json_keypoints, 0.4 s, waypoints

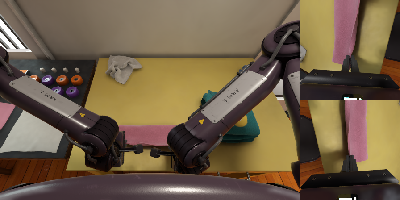R 290 -86 838, 43 11 -90, 90 -1 43, 3. L 303 105 832, 43 -10 -90, -90 1 -43, 5. Base. Head 0 56. Camera 126 0 1415, 56 0 -83, 0 -100 0
{"right": {"points": [237.9, -98.5, 945.8, 279.6, -85.7, 833.4, 299.9, -85.9, 843.2]}, "left": {"points": [251.4, 117.7, 939.3, 292.1, 105.3, 826.4, 314.3, 105.2, 837.1]}, "base": [0.0, 0.0, 0.000], "head": [0.000, 0.979]}

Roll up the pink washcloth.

{"right": {"points": [226.9, -97.5, 919.4, 270.8, -85.8, 807.9, 288.7, -85.8, 816.7]}, "left": {"points": [245.0, 119.8, 917.1, 286.3, 107.3, 804.5, 308.1, 107.2, 815.1]}, "base": [0.1, -0.4, 0.000], "head": [0.000, 0.974]}
